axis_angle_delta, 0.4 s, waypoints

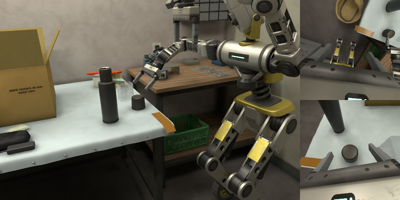R 445 -364 130, 77 5 -64, 15 -98 10, 110. L 404 -6 394, 0 0 -100, 0 -100 0, 110. Camera 974 788 500, -42 -84 -34, -88 46 -5

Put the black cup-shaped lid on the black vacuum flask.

right position: -2.0 0.4 -2.9; rotation: 0.43 0.71 -0.56 11.8
left position: 0.0 0.0 0.0
